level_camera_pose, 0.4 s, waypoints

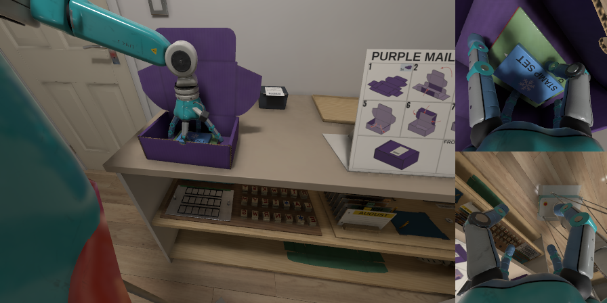R 340 135 -67, -1 100 0, -100 -1 2, 92, tips 0 -53 123, 53 0 123, 0 52 123, -53 0 123. L -104 274 424, -1 100 0, -19 0 -98, 60, tips 0 37 123, 85 0 117, 0 -36 122, -76 0 122. Base. Head 46 38. Camera 311, 0 61 79, 100 0 0
R585534233499600500400499502092t500500500i500500500m500500500r500500500 L474569356499600500481500402060t500500500i500500500m500500500r500500500 B500500500 E500500

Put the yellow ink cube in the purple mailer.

R585534233499600500400499501093 L474552355499600500480499402051t500496501i511500491m500504501r480500486
